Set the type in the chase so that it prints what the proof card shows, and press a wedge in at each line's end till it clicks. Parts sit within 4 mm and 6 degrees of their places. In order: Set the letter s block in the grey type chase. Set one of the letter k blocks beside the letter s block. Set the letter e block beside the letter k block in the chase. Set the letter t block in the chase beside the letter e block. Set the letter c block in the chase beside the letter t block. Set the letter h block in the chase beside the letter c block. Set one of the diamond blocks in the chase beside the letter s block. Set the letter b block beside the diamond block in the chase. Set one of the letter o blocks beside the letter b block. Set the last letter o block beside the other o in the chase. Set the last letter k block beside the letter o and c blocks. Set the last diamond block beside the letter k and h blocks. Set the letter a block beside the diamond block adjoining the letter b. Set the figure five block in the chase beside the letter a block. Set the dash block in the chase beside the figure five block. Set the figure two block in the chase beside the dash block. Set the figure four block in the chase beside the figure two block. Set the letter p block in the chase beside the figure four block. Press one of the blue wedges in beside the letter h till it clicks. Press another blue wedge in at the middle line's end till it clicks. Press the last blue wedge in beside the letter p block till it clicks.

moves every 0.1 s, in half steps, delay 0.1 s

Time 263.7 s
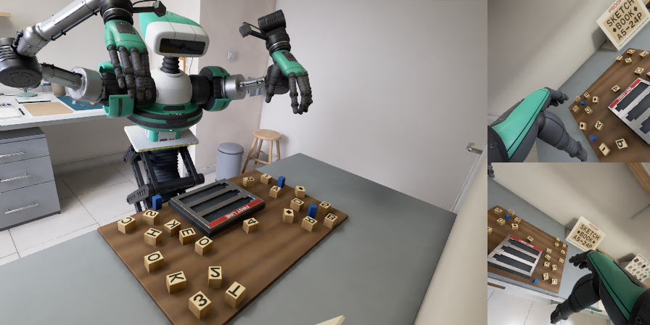C524 R437532409500600499558500418096t515488623i521606624m504606625r487607622l472604602e352530437 L525539438500600501442499582096t515512623i521394624m504394625r487393622l472396602e532533529

hold
B502498501
B507492505
B514484510
R499504493 L499502493 B520475514
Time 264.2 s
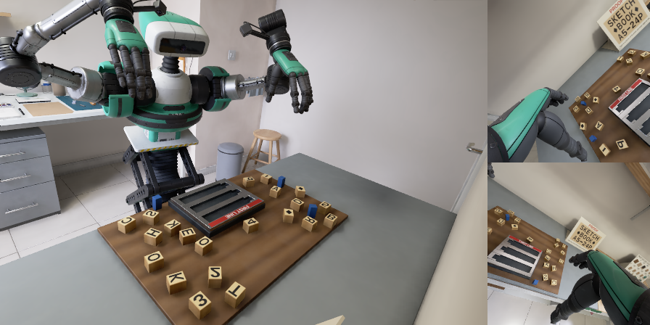C524 R438531407500600499559499419096t515488623i521606624m504606625r487607622l472604602e353530432 L526538437500600500441500581096t515512623i521394624m504394625r487393622l472396602e531533527

B526468517
B532463521
B536459524
B538457526
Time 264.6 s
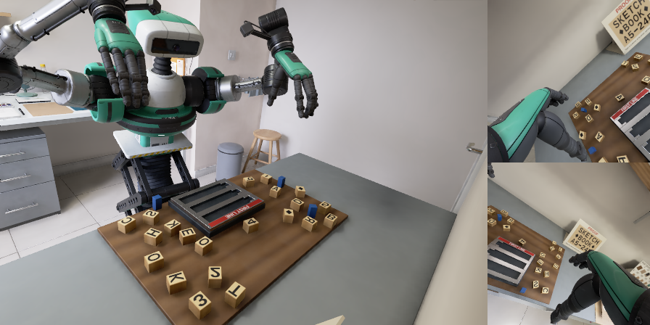C524 R441532389500600499563499422096t515488623i521606624m504606625r487607622l472604602e355530410 L527539424500600500437500577096t515512623i521394624m504394625r487393622l472396602e527533515

B538456526
B538457526
B536459524
B532463521
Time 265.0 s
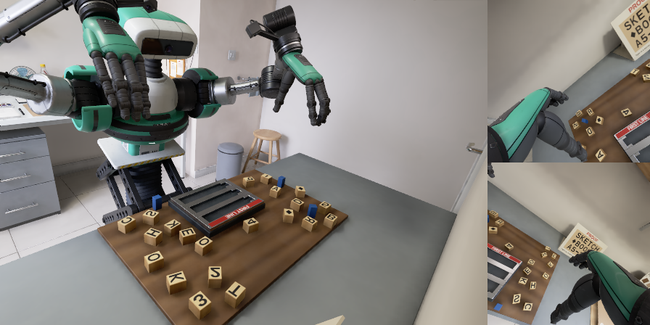C524 R447532368500600500569500427096t515488623i521606624m504606625r487607622l472604602e360530384 L531539410500600501431499573096t515512623i521394624m504394625r487393622l472396602e524533501

B526469518
B520476514
B514484509
B507492504
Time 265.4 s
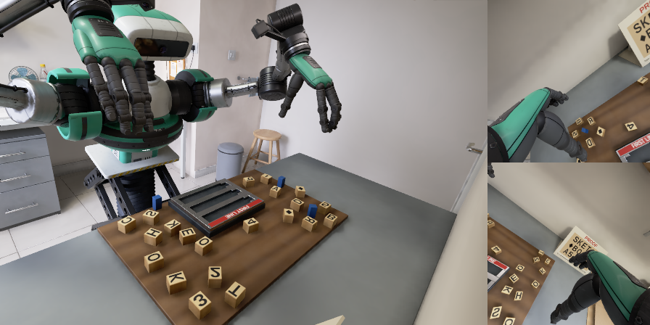C524 R451532356500600500572500430096t515488623i521606624m504606625r487607622l472604602e363530369 L533539401500600501428499570096t515512623i521394624m504394625r487393622l472396602e523533492

hold
hold
hold
hold
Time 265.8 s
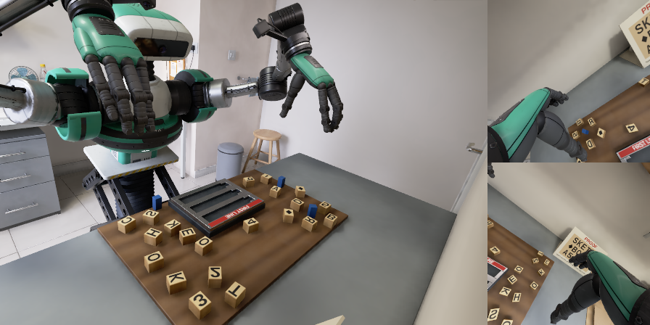C524 R452532357500600499572499430096t515488623i521606624m504606625r487607622l472604602e364530368 L533539402500600500428499570096t515512623i521394624m504394625r487393622l472396602e523533491

hold
hold
Li498500500m500512501r500507501l500501501
Li496500500m500543488r500533498l502518507
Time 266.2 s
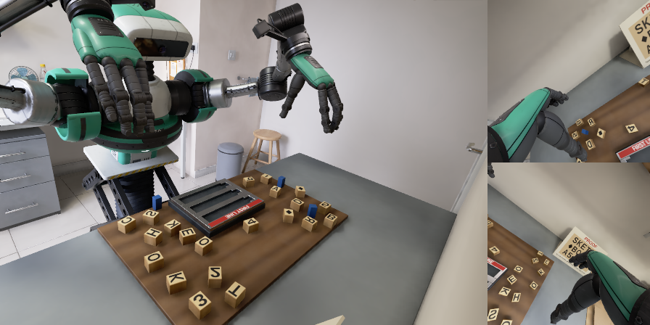C524 R452532356500600500572500430096t515488623i521606624m504606625r487607622l472604602e363530368 L533539401500600501428499570096t515512623i521394624m504396626r488395622l472396602e523533491

Li495500500m501558464r501561474l505549500
Lm502543455r502554453l507562474
Li498500500m502519466r499529452l504542454
Lm501504486r500507473l502515462
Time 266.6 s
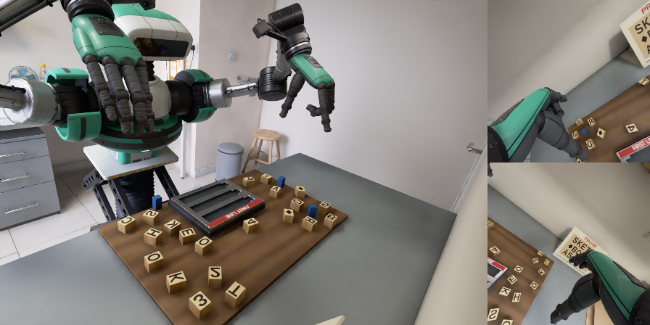C524 R452532356500600500572500430096t515488623i521606624m504606625r487607622l472604602e363530368 L533539401500600501428499570072t515512623i516396624m506455582r489459578l478461580e523533491

Lm500502493r501501489l500501483
Lm500500495
Rm500499500 Ll501500498
Ri498500500m500488501r500494501l500499500 Lm500500499r501500498l501500498
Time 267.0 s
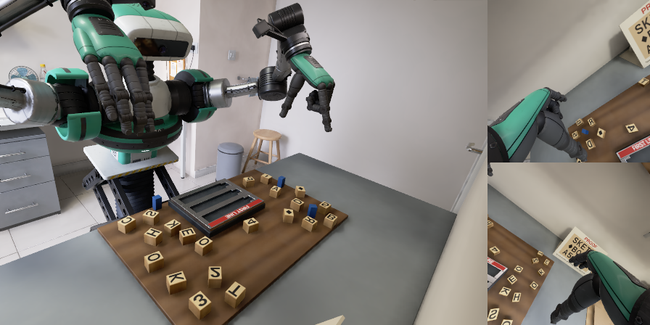C524 R452532356500600500572500430096t515488623i521606624m504606625r487607622l472604602e363530368 L533539401500600501428499570072t515512623i515394624m506456574r490460568l478462563e523533491

Ri496500500m500457488r500467498l502482507 Ll501500498
Ri495500500m502442464r502439474l505451500
Rm502457455r502446453l507438474 Ll500500499
Ri498500500m502481466r504471452l505457454
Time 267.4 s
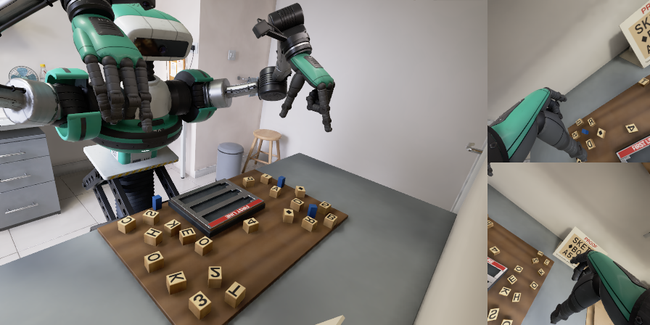C524 R452532356500600500572500430073t515488623i516605624m505548592r489546596l475553601e363530368 L533539401500600501428499570072t515512623i515394624m506456574r491460566l479462561e523533491

Rr502493474l503486462 Ll500499499
Rm500498493r500499492l501500481
Rm500500496r500500495l501501493
Rm500500497
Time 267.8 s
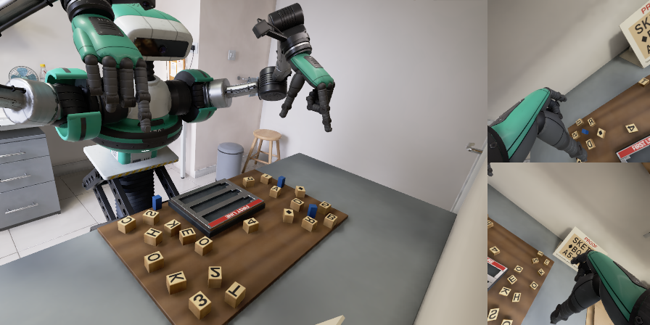C524 R452532356500600499572500430072t515488623i515605624m506543576r490540570l479539561e363530368 L533539401500600501428499570072t515512623i515394624m506456574r491460566l479461560e523533491

R503502503503498499500r500500498
R509508510507496499500r500500499
R515516515512494497500r500500499
R523522523519492495500
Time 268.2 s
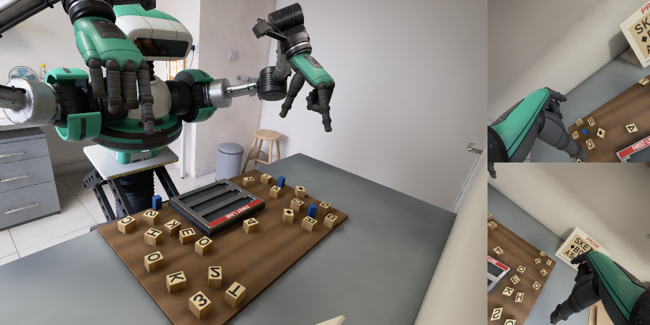C524 R453534358501600504573502432072t515488623i515606624m506543574r490540567l479539560e364531367 L533539401500600501428499570072t515512623i515394624m506456574r491460566l479461560e523533491

R528528532525490493500e502510496
R533532540533488490500e502510496
R538534549540488489500e500514496
R539532556547490487500e505518493
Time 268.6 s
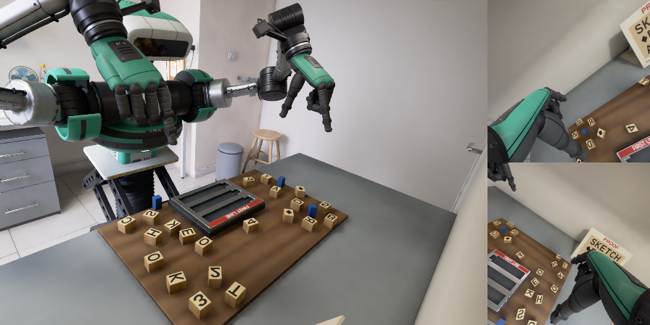C524 R460540367506597525579511440072t515488623i515606624m506543574r490540567l479539560e365533367 L533539401500600500428499570072t515512623i515394624m506456574r491460566l479461560e523533491

R543530562554490486500e505520493
R544524565561492485500e505522493
R545518567570496484500e506528492
R544506565577502483500e504530491
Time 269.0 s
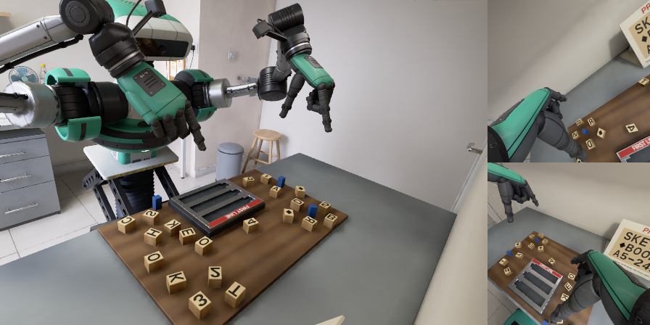C524 R470544381512578562584525452072t515488623i515606624m506543574r490540567l479539560e366538365 L533539401500600501428499570072t515512623i515394624m506456574r491460566l479461560e523533491

R545494557585508484500e503528493
R547486542591514487500e505530493
R551478522596520489500e505534493
R554476497601526493500e502536494
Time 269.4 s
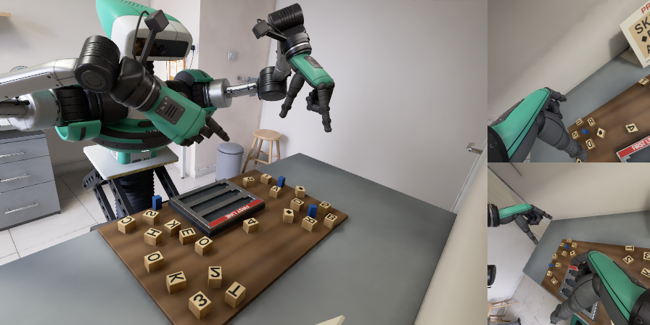C524 R480540391524527593584542466072t515488623i515606624m506543574r490540566l479539560e367544364 L533539401500600501428499570072t515512623i515394624m506456574r491460566l479461560e523533491

R555480469606534498500e500538496
R557492439610540504500e502538496
R558514412613546511500e499540497
R555538387612552518500e494538499
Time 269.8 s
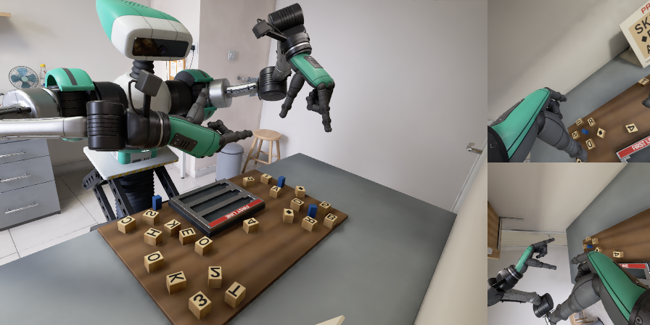C524 R492535380548460578577562485072t515488623i515606624m506543574r490540566l479539560e368551363 L533539401500600500428499570072t515512623i515394624m506456574r491460566l479461560e523533491

R546570374612554524500e496538500
R535586378610552528500e493534501
R526590398607546529500e502528501
R524580430604538527500e504520500
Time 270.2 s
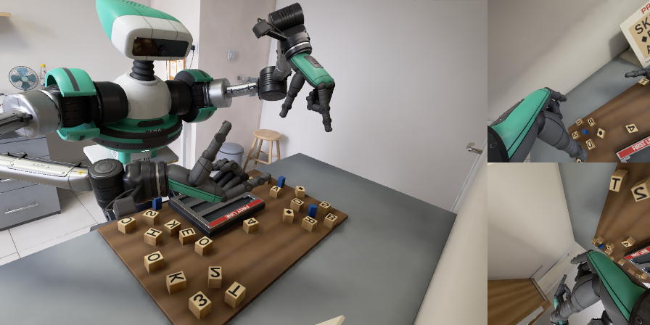C524 R501549354574434513564575515072t515488623i515606624m506543574r490540566l479539560e367558363 L533539401500600501428499570072t515512623i515394624m506456574r491460566l479461560e523533491

R529560462600530526500e516508498
R535552489597524529500
R536550513593522536500
R530562532588520542500e537492496
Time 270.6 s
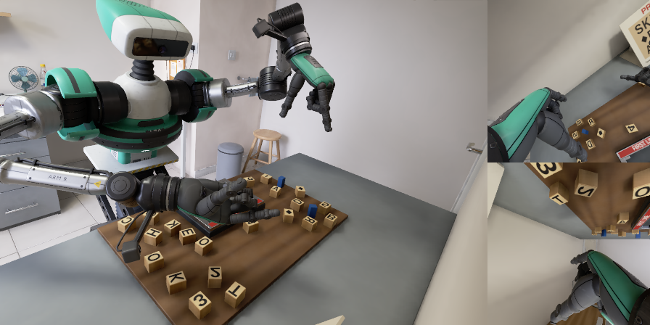C524 R508562348583460460556564553072t515488623i515606624m506543574r490540566l479539560e372558362 L533539401500600501428499570072t515512623i515394624m506456574r491460566l479461560e523533491

R518570545586518548500e534492497
R502572546584518552500e531488498
R480564531585524556500e522480499
R456554505585534556500e513476499
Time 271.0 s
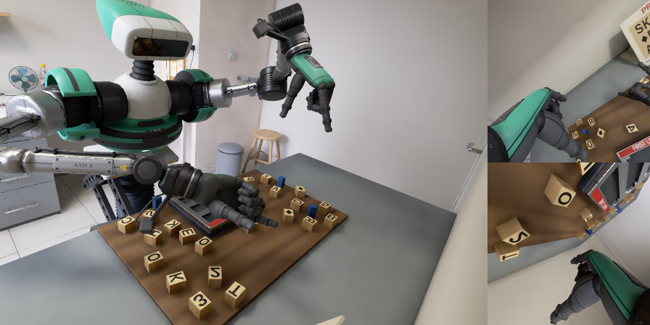C524 R509579355579520442547541578072t515488623i515606624m506543574r490540566l479539560e378556362 L533539401500600501428499570072t515512623i515394624m506456574r491460566l479461560e523533491

R438534478582544553500e504472500
R426514464579550549500e496470500
R420496463574550545500e493468501
R421484470568550540500
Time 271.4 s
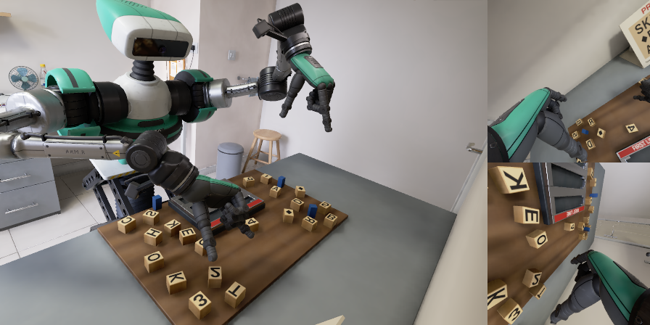C524 R493585350544574449563515576072t515488623i515606624m506543574r490540566l479539560e377550362 L533539401500600501428499570072t515512623i515394624m506456574r491460566l479461560e523533491

R426472479561546535500
R431468488556540531500
R440464494549534528500e488478503
R448464499543528523500e495478502
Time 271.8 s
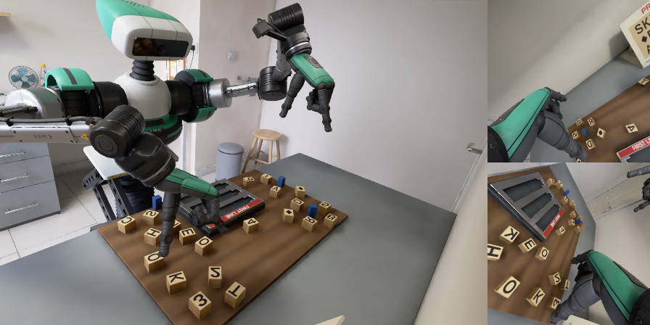C524 R478581349515596476581502559072t515488623i515606624m506543574r490540566l479539560e374546362 L533539401500600501428499570072t515512623i515394624m506456574r491460566l479461560e523533491

R456464501535524519500e492482503
R464470502529518514500
R472476503521514511500
R483484504514508508500
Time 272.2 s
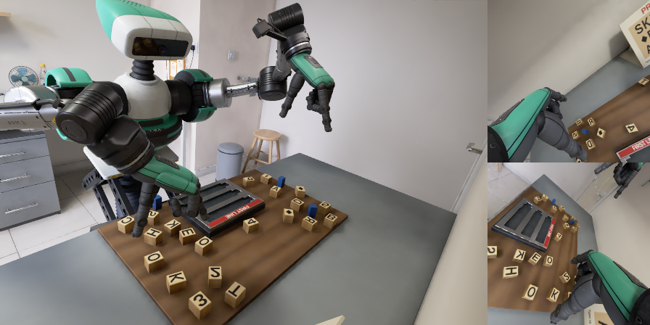C524 R470575350502600496588500548072t515488623i515606624m506543574r490540566l479539560e373544363 L533539401500600501428499570072t515512623i515394624m506456574r491460566l479461560e523533491

R491490501507504505500
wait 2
R500500500500500500500
hold
Rt500501500i500499500 Lt500498500i500501500
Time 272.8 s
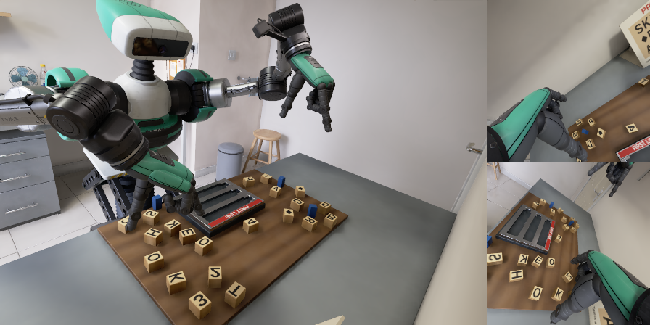C524 R469574350500600499589500546072t515488623i515606624m506543574r490540566l479539560e373543363 L533539401500600501428499570072t515512623i515394624m506456574r491460566l479461560e523533491

Rt500507502i500493502 L487506499500498500500t500493502i500507502
R503500499t500512501i500489501 L473516497500496500500t500488501i500511501
R503500497t500515501i500485501 L451532492500492500500t500485501i500515501
R504498495t500511500i500488500 L433544489500488500500i500512500
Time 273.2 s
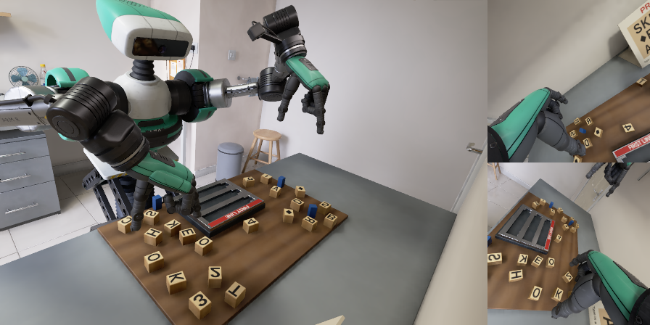C524 R469574350500600499589500546054t515500625i515593625m506543574r490540566l479539560e373543363 L528542400500600500426499567053t515500625i515407625m506456574r491460566l479461560e523534491

R503498493t500510500i500488500 L416556488500486500500t500490500i500512500
R504500491t500511500i500488500 L406562486500484500500t500489500i500512500
R506500492t500511500i500488500 L400564485500484500500t500488500i500512500e487508464
R506500492t500510500i500495500 L398566484500484500500t500490500i500505500e480490461
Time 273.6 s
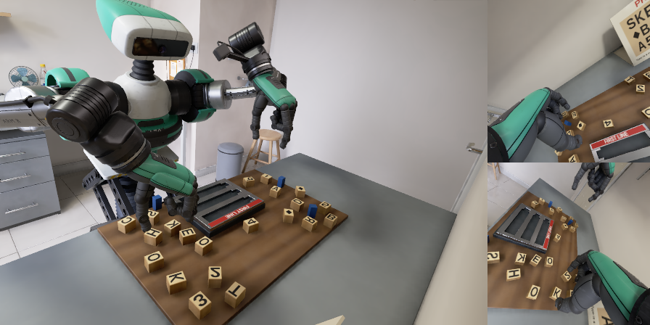C524 R470574348500600499589500546033t515513625i515578625m506543574r490540566l479539560e375543363 L510555398500600500419500559032t515486625i515422625m506456574r491460566l479461560e522537485

R507498490t500507500i500496500 L400564485500484500500t500493500i500504500e473470462
R506498492t500501499i500495499m500500499r500500499 L400564485502482501500t500499499i500505499m500500499l500500499e465466455
R506498492t500499500i500499500m500501500 L400564485502482501500t500501500i500501500m501500500e458468447
R506500492t500501500i500499500e504500502 L400566483499484502500t500498500i500502500m501500500e452470445
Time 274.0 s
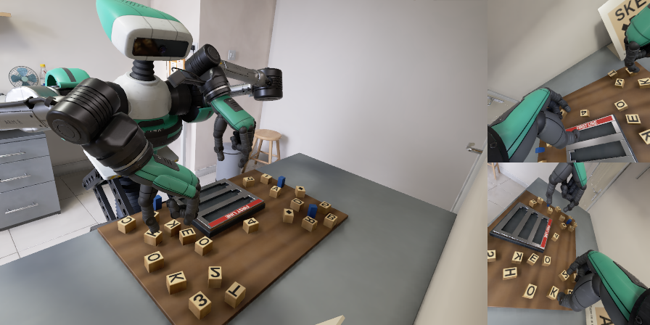C524 R472574347500600499589500546026t515518624i516573625m506543574r490540566l479539560e377544363 L489568395500600501413500549025t515482624i516427625m506456574r491460566l479461559e515532477

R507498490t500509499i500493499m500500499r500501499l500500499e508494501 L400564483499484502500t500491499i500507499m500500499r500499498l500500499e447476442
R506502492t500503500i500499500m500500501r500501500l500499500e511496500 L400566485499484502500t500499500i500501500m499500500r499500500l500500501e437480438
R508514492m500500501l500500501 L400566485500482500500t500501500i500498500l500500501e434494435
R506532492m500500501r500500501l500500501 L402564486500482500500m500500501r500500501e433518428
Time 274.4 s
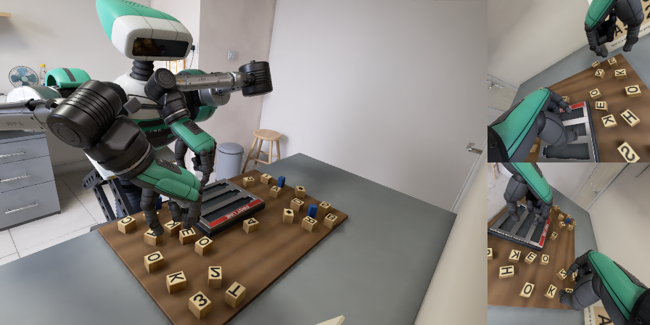C524 R473574345500600499589500546021t515522624i516572625m506544574r490541566l479539560e379543363 L469581391500600500407500538021t515478624i516429625m506456574r490460566l478461560e503527464

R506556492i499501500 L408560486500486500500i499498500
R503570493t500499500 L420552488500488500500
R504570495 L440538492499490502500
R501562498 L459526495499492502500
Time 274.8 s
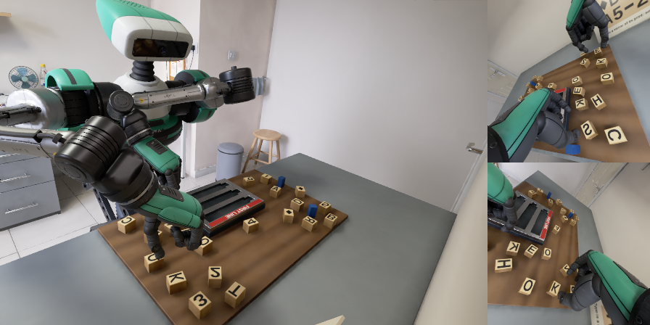C524 R474587343500600499589500546023t515521624i515573625m506544574r490540566l479539560e379548362 L453592389500600500404500529023t515479624i515427625m506457574r490460566l478461560e491534453

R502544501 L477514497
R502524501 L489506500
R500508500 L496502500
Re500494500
